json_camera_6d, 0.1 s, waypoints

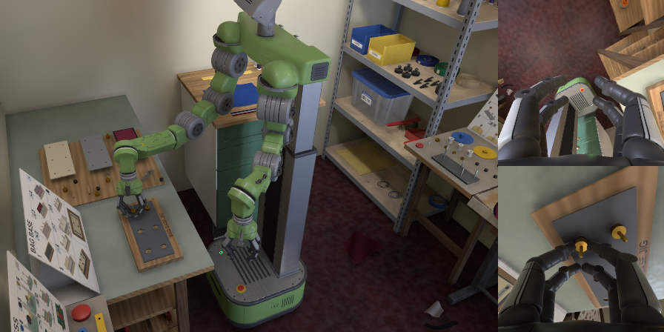R -443 177 1676, -3 89 45, 99 -2 11, 14, tips 18 -14 147, 18 16 147, -18 8 144, -18 -8 144. L -26 282 1433, -5 80 60, -99 -10 6, 40, tips 18 28 147, 18 -28 146, -18 -28 146, -18 28 146. Base. Camera 2031, 4 -80 -60
{"right": {"position": [-0.443, 0.177, 1.676], "rotation": [-0.105, -0.452, 0.886, 0.994, -0.021, 0.107], "gripper": 0.014, "thumb": [0.018, -0.014, 0.147], "index": [0.018, 0.016, 0.147], "middle": [-0.018, 0.008, 0.144], "ring": [-0.018, -0.008, 0.144]}, "left": {"position": [-0.026, 0.282, 1.433], "rotation": [-0.107, 0.593, -0.798, -0.993, -0.101, 0.058], "gripper": 0.040, "thumb": [0.018, 0.028, 0.147], "index": [0.018, -0.028, 0.146], "middle": [-0.018, -0.028, 0.146], "ring": [-0.018, 0.028, 0.146]}, "base": [0.000, 0.000, 0.000]}

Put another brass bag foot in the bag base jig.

{"right": {"position": [-0.443, 0.177, 1.677], "rotation": [-0.095, -0.452, 0.887, 0.995, -0.018, 0.097], "gripper": 0.000, "thumb": [0.018, -0.011, 0.146], "index": [0.018, 0.012, 0.145], "middle": [-0.018, 0.008, 0.144], "ring": [-0.018, -0.008, 0.144]}, "left": {"position": [-0.026, 0.281, 1.433], "rotation": [-0.111, 0.598, -0.794, -0.993, -0.097, 0.066], "gripper": 0.040, "thumb": [0.018, 0.028, 0.147], "index": [0.018, -0.028, 0.146], "middle": [-0.018, -0.028, 0.146], "ring": [-0.018, 0.028, 0.146]}, "base": [0.000, 0.000, 0.001]}
